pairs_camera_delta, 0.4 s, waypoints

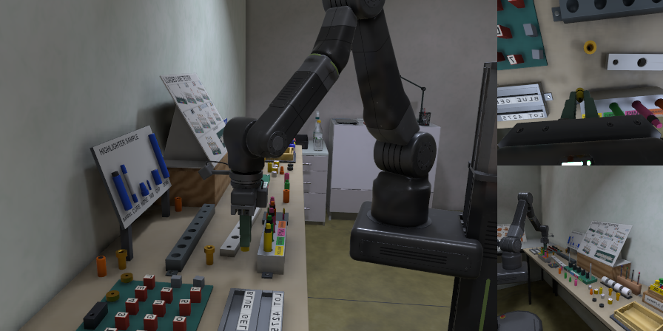R -7 158 892, -1 97 23, 12 -23 97, 13. Base. Camera 437, 0 -97 -23

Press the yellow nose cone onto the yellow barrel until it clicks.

position x=+37 y=-66 z=-4 grip=-13 | base forward=+0 left=+0 turn_left=+0.0
